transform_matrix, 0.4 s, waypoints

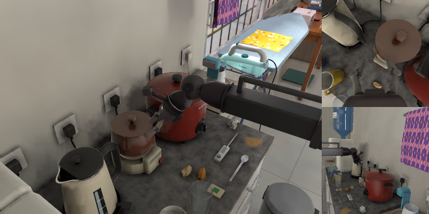R 189 -960 211, 36 -52 -78, -82 -57 0, 50. Camera 705 -536 779, -65 -48 -59, -60 80 0
matrix: 0.443 -0.821 0.360 0.189 -0.638 -0.571 -0.517 -0.960 0.629 -0.001 -0.777 0.211; gripper: 0.050

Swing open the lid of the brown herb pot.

matrix: 0.522 -0.622 0.584 0.159 -0.412 -0.783 -0.466 -1.041 0.747 0.003 -0.665 0.233
